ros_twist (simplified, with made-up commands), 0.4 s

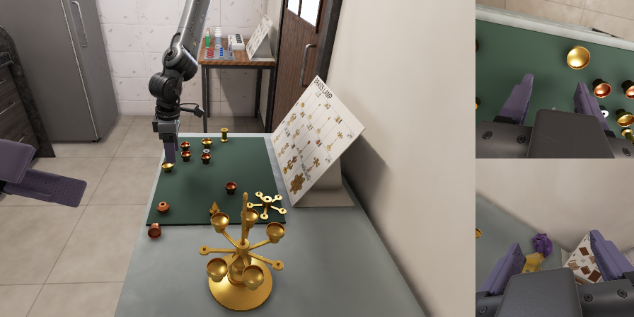R 398 -170 430, 89 42 -17, 38 -48 79, 94. L 89 300 104, 0 0 -100, -57 82 0, 59. Base. Camera 651 -263 597, -42 72 -55, 85 52 3

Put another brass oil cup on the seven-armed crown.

right_twist: {linear: {x: 0.000, y: 0.000, z: 0.000}, angular: {x: 0.00, y: 0.00, z: 0.00}}
right_gripper: {position: 0.094}
left_twist: {linear: {x: -0.074, y: 0.045, z: -0.032}, angular: {x: 0.00, y: 0.01, z: 0.00}}
left_gripper: {position: 0.059}
cmd_vel: {linear: {x: 0.000, y: 0.000}, angular: {z: 0.000}}
